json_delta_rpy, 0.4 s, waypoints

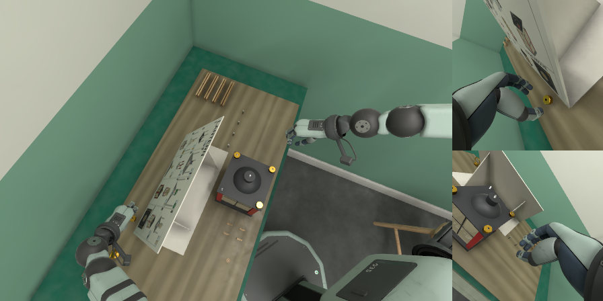R 494 -98 272, 6 5 -100, 77 64 8, 8, tips 12 29 104, 19 50 105, 5 50 105, -8 34 55. L 594 454 67, 16 11 -98, -59 81 -1, 40, tips 13 -13 104, 20 -66 105, 5 -66 105, -8 -34 55. Base. Camera 388 274 880, 28 -27 -92, -53 -85 8

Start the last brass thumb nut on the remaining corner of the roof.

{"right": {"position": {"x": -0.1, "y": -0.3, "z": 0.0}, "rotation": {"roll": -0.3, "pitch": 0.0, "yaw": 0.8}, "thumb": {"thumb_x": 0.3, "thumb_y": 0.0, "thumb_z": -0.2}, "index": {"index_x": 0.0, "index_y": 0.1, "index_z": 0.0}, "middle": {"middle_x": 0.1, "middle_y": 1.2, "middle_z": 0.8}, "ring": {"ring_x": -0.1, "ring_y": 0.1, "ring_z": -1.0}}, "left": {"position": {"x": 1.6, "y": 0.4, "z": -16.7}, "rotation": {"roll": 0.3, "pitch": 0.0, "yaw": 0.2}, "thumb": {"thumb_x": 0.1, "thumb_y": 0.1, "thumb_z": 0.0}, "index": {"index_x": -0.8, "index_y": 0.1, "index_z": 0.0}, "middle": {"middle_x": 0.0, "middle_y": -0.8, "middle_z": 0.0}, "ring": {"ring_x": 0.0, "ring_y": 0.0, "ring_z": 0.1}}, "base": {"forward": 0.0, "left": 0.1, "turn_left": 0.0}}
